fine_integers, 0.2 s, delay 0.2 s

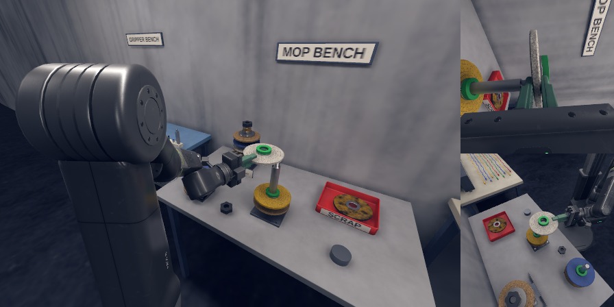R 331 -457 278, 8 -100 0, 0 0 100, 12. Camera -96 -54 633, 71 -51 -50, -58 -81 0
33068,-45706,27833,15719,630,664,1172

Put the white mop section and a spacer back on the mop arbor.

28765,-48520,27555,15635,441,480,0
